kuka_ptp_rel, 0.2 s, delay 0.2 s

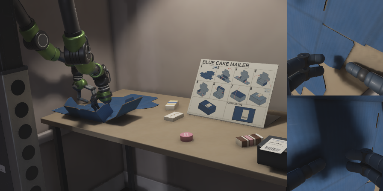R joints -31 9 60 -12 -72 -55, 446 32 793, 6 48 -87, -3 88 48, 32, tips 0 -24 127, 12 25 130, -12 25 130. L joints 7 22 43 -9 -67 -76, 565 227 803, 16 -50 -85, -26 81 -53, 34, tips 0 26 130, 12 -25 130, -12 -25 130. Torso joints 798. Base. Camera -941 -1448 1423, 74 62 -26, 62 -78 -7

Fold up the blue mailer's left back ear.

R: GRIP(56.2)
R: SET_thumb({thumb_x 0.0, thumb_y 1.4, thumb_z 0.9})
L: PTP_REL {A1 -0.05, A2 0.05, A3 -0.08, A4 0.00, A5 0.02, A6 0.05}
L: GRIP(34.1)
